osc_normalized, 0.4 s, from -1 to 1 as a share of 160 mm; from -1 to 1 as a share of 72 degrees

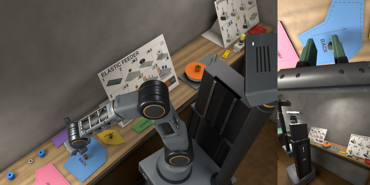R 383 -271 877, 4 -29 -96, -99 -16 0, 34. Base. Camera 488 357 1906, -37 -55 -75, -83 55 0

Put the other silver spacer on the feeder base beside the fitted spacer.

[0.496, -0.256, -0.037, -0.014, -0.002, -0.001, 0.27, 0.000, 0.000, 0.000]
